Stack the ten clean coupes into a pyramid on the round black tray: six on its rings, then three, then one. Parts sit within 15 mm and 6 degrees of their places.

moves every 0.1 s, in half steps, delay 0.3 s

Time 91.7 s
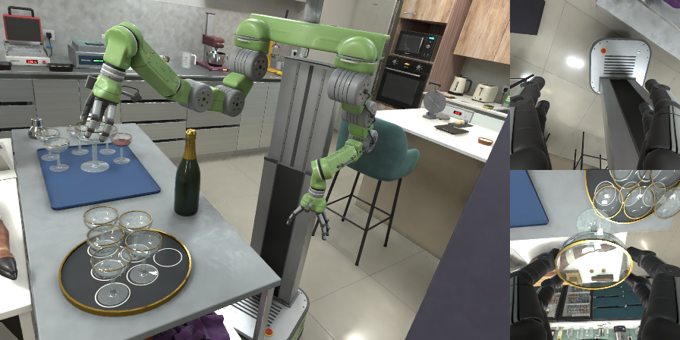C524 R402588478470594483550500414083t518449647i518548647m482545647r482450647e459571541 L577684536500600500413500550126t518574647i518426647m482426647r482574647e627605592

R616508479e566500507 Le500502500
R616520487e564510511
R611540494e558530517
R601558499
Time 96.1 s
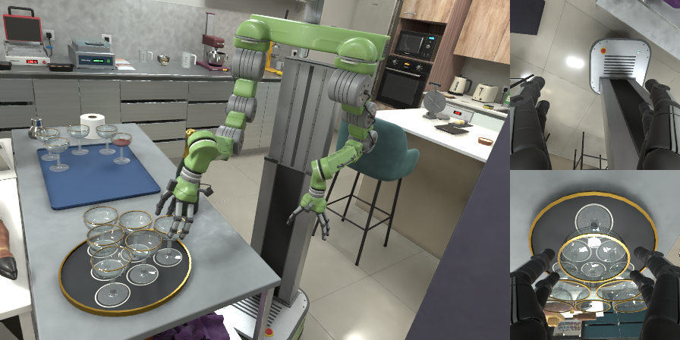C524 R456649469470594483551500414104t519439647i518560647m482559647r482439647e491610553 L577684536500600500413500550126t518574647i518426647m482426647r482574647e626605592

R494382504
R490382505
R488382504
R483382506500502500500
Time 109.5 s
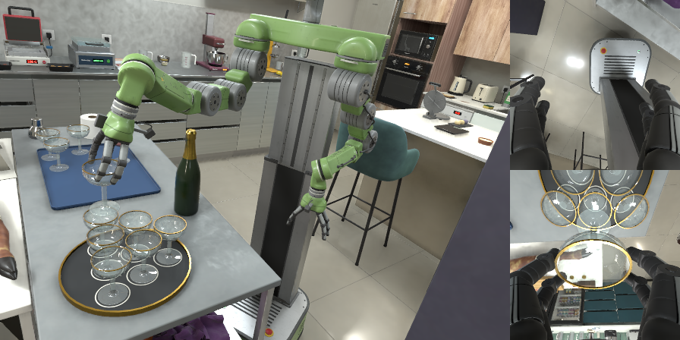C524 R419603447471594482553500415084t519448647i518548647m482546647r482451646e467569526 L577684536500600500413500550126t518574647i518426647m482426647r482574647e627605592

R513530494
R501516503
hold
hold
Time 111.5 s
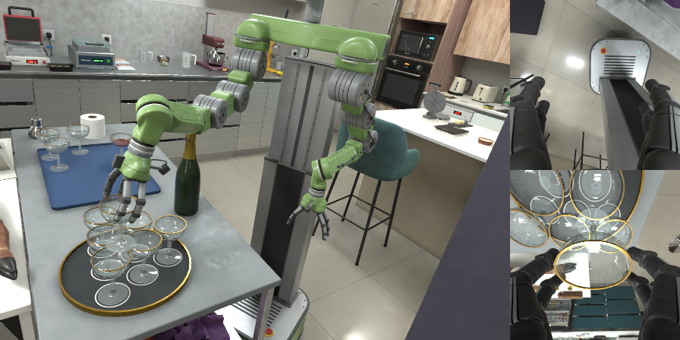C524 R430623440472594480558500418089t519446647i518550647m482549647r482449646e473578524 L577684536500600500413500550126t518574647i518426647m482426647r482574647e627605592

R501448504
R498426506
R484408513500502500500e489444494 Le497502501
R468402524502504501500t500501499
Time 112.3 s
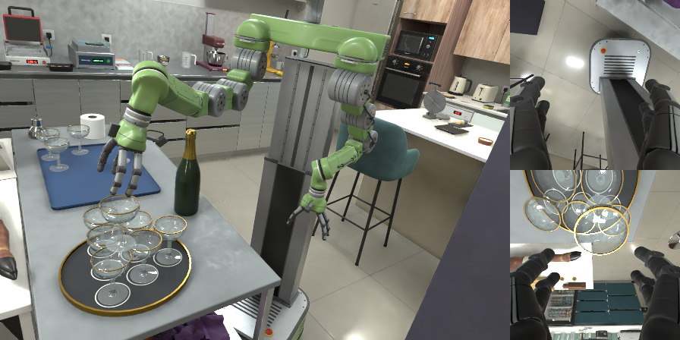C524 R425602443472594481557500418104t519440647i518560647m482560647r482440646e471568523 L577684536500600500413500550126t518574647i518426647m482426647r482574647e626605593

R410486576500512500500
R412494577500512500500
R415504580502512501500
R417506580502512501500
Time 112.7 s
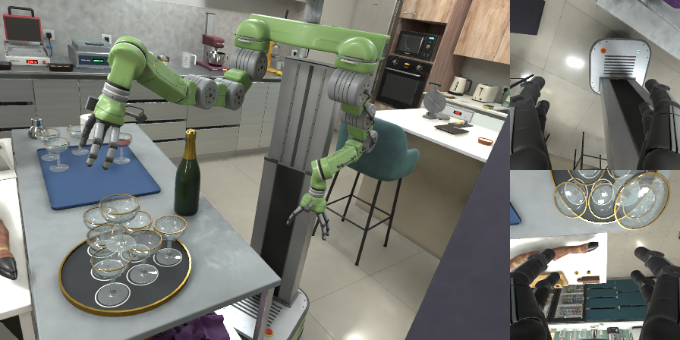C524 R408594456471594482551500414104t519440646i518560647m482560647r482440646e463564528 L577684536500600500413500550126t518574647i518426647m482426647r482574647e627605592

R420512584500510500500
R423516587500510500500
R427520588500512500500
R429522589502512501500
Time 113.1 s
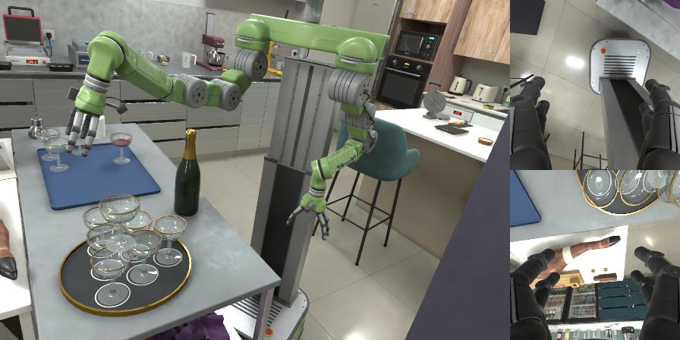C524 R390595472469594485543500410104t519440646i518560647m482560647r482440646e454567535 L577684536500600500413500550126t518574647i518426647m482426647r482574647e627605592

R433524590501512503500
R437524592499512502500e476518547 Le500500500
R442526596500512500500
R443524596500512500500
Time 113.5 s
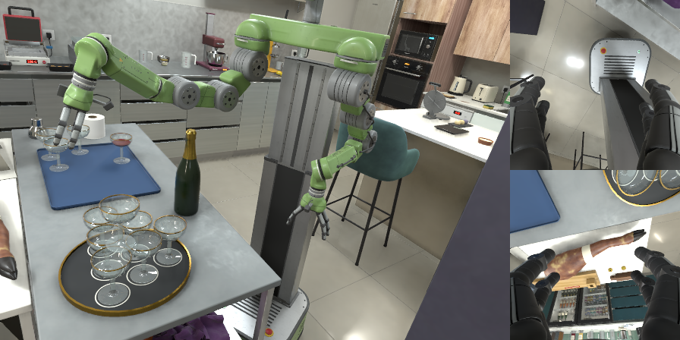C524 R375599490468594488536500407104t519440646i518560647m482560647r482440646e447571544 L577684536500600500413500550126t518574647i518426647m482426647r482574647e626605592

R446526600500512500500
R450524601500512500500
R454524602502512501500
R457524601502512501500
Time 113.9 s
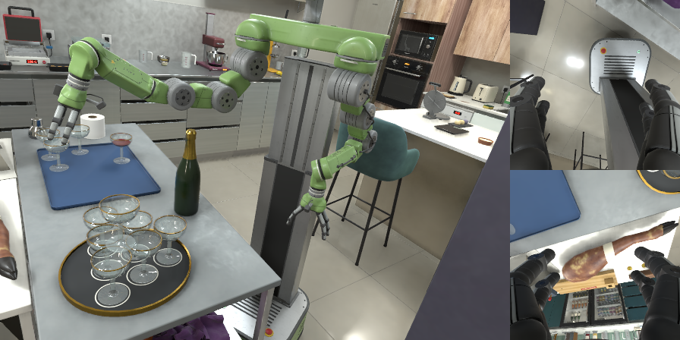C524 R362605509467594490528500404104t519440646i518560647m482560647r482440646e442575554 L577684536500600500413500550126t518574647i518426647m482426647r482574647e626605592

R460526604502510501500
R463524608499510502500
R466524609499512502500
R471526609500512500500
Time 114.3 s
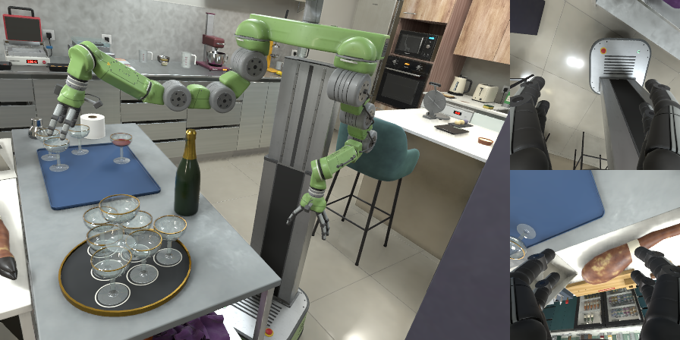C524 R352611530467594493520500402104t519440646i518560647m482560647r482440646e438579564 L577684536500600500413500550126t518574647i518426647m482426647r482574647e626605592

R475526608502512501500
R479528609502512501500
R482530608500512500500
R484530609500510500500
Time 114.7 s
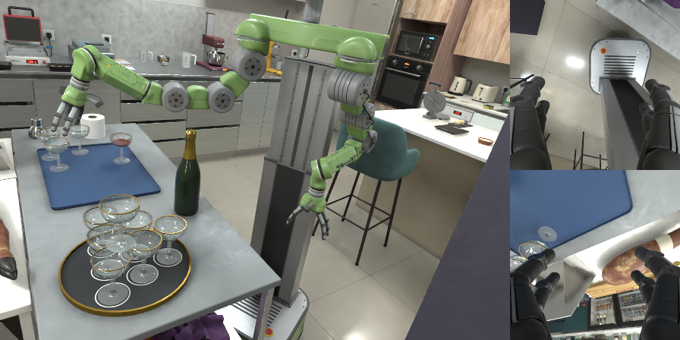C524 R344616552466594495513500401104t519440646i518560647m482560647r482440646e435583574 L577684536500600500413500550126t518574647i518426647m482426647r482574647e626605592

R485534610502510501500
R488536608501510503500
R493542606499510502500
R497548601500510500500
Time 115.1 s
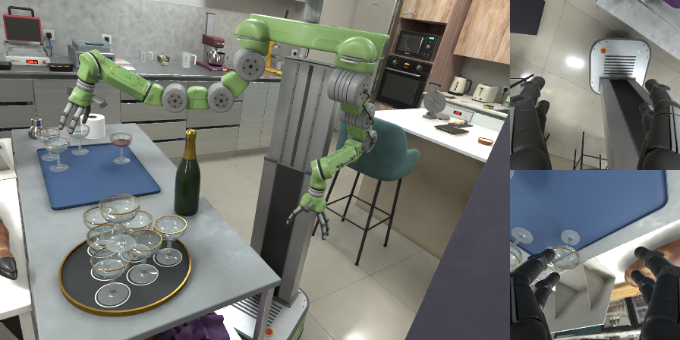C524 R340623575466594498505500400104t519440646i518560647m482560647r482440646e434587585 L577684536500600500413500550126t518574647i518426647m482426647r482574647e626605592

R499552585500508500500
R500552564502506501500
R502544535
R502530513
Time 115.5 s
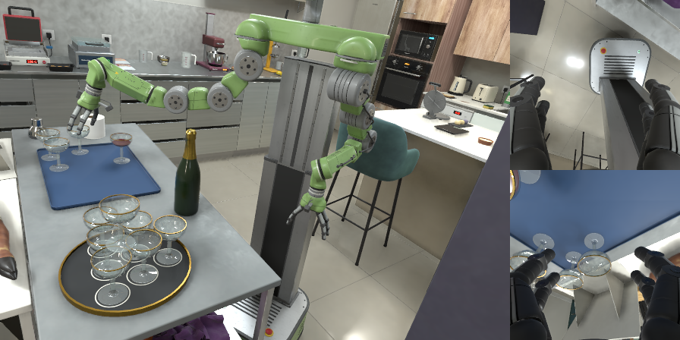C524 R338632596466594500498500400104t519440646i518560647m482560647r482440646e435591594 L577684536500600500413500550126t518574647i518426647m482426647r482574647e626605593

R502514501
hold
hold
hold
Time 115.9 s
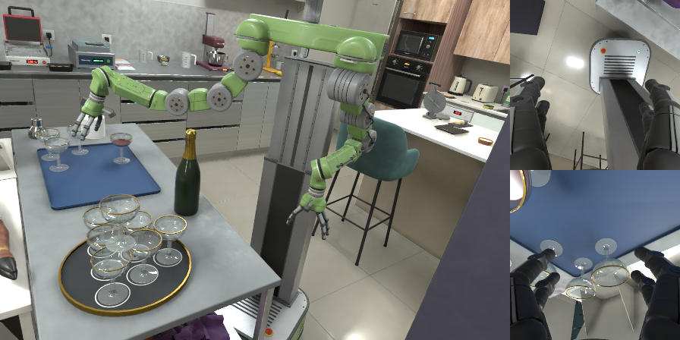C524 R338641603466594501496500400104t519440646i518560647m482560647r482440646e436594598 L577684536500600500413500550126t518574647i518426647m482426647r482574647e626605593

B500499500
B497494500
B492483500
B486471500
B481460499
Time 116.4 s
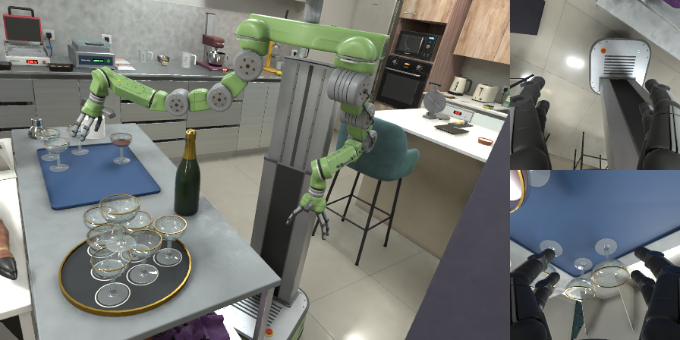C524 R338641603466594502496500400104t519440646i518560647m482560647r482440646e436594598 L577684536500600500413500550126t518574647i518426647m482426647r482574647e626605593

B477452499
B475447499
R499502504 B475447500
B477450500
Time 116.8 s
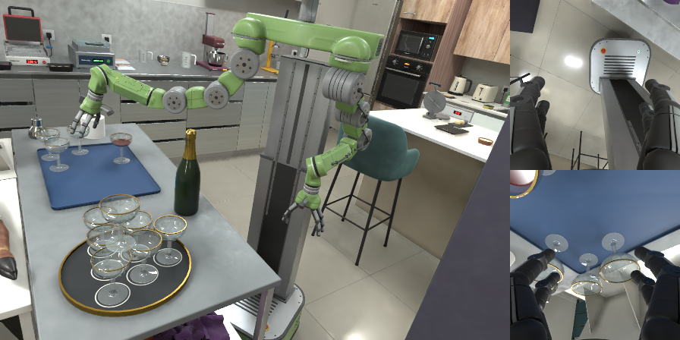C524 R333640611465594502496501400104t519440646i518560647m482560647r482440646e429594607 L571684544500600501413499550126t518574647i518426647m482426647r482574647e620605602

B480457500
B484465500
B489477500
B494488499
